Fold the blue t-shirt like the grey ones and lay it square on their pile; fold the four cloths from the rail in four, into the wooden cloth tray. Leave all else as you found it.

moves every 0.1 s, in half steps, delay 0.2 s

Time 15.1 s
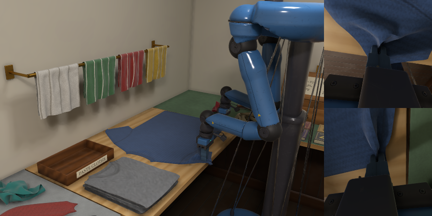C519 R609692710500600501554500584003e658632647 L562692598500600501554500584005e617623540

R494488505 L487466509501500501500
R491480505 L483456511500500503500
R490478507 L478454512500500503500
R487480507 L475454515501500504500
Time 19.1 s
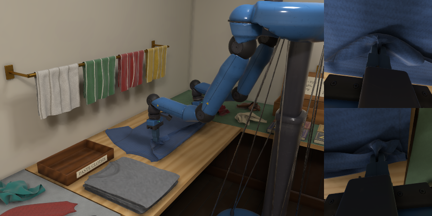C519 R576687727522597486554500584003e623628682 L500686640508600495554500584005e559625593

R511490498 L510484488
R514490495 L515482484
R516490494500500497500 L516482485499500499500
R514492495 L518486484
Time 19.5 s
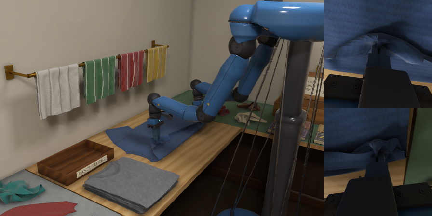C519 R577685727521597486554500584003e624628682 L501683638508600495554500584005e560626592

R514494495 L518490484500500497500
R517496495500500500500 L519492482499500496500
R517498495 L522494482
R516498494 L522494482497500497500
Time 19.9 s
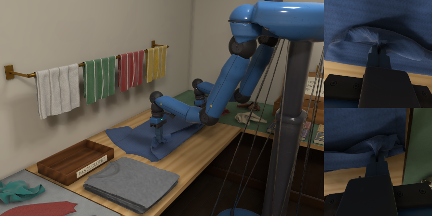C519 R580684725522596486554500584003e626629680 L505680635509599495554500584005e563628589

R514498495 L519496485
R510498496 L513498488
L506500495499500499500
L501500499
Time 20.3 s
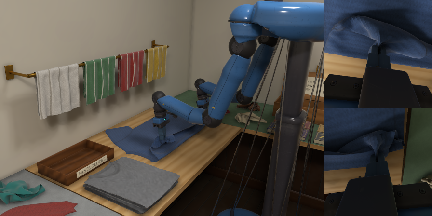C519 R583683724522596486554500584003e629630678 L510679631511599493554499584005e567629587

hold
hold
hold
hold
